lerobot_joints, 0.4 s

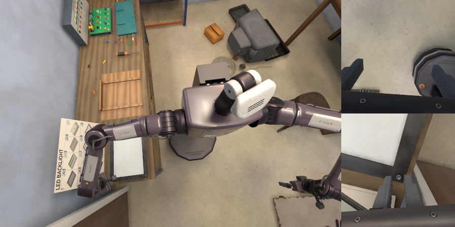R joints -7 89 -25 70 -59 10 142, 306 -656 827, 0 0 -100, 94 35 0, 18. L joints -49 121 13 96 -49 16 119, 439 455 897, 0 0 -100, 0 -100 0, 110. Torso joints 762. Base. Camera 228 -206 1903, -29 0 -96, 12 99 -3
{"right_j1.pos": -6.5, "right_j2.pos": 89.5, "right_j3.pos": -25.4, "right_j4.pos": 69.5, "right_j5.pos": -59.4, "right_j6.pos": 10.1, "right_j7.pos": 141.8, "right_grip.pos": 17, "left_j1.pos": -48.9, "left_j2.pos": 121.5, "left_j3.pos": 13.3, "left_j4.pos": 95.6, "left_j5.pos": -48.5, "left_j6.pos": 16.5, "left_j7.pos": 119.2, "left_grip.pos": 100, "t1.pos": 762.3, "forward.pos": 0.0, "left.pos": 0.0, "turn_left.pos": 0.0}

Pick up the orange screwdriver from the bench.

{"right_j1.pos": -6.9, "right_j2.pos": 90.6, "right_j3.pos": -25.9, "right_j4.pos": 70.3, "right_j5.pos": -58.8, "right_j6.pos": 11.1, "right_j7.pos": 142.7, "right_grip.pos": 17, "left_j1.pos": -48.9, "left_j2.pos": 121.5, "left_j3.pos": 13.3, "left_j4.pos": 95.6, "left_j5.pos": -48.5, "left_j6.pos": 16.5, "left_j7.pos": 119.2, "left_grip.pos": 100, "t1.pos": 762.3, "forward.pos": 0.0, "left.pos": 0.0, "turn_left.pos": 0.0}
